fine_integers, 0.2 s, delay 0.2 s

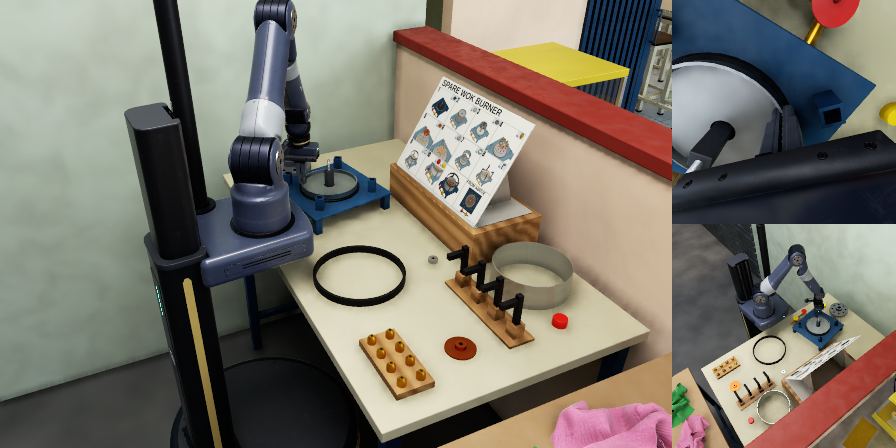R 310 307 81, 1 -2 -100, -77 64 -3, 1. Base. Camera -369 -1248 965, 39 76 -53, 88 -47 -2
31024,30740,8135,-13288,28419,-412,145,0,0,0

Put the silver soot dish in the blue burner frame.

31012,30738,8077,-13292,28426,-424,1545,9,-2,0
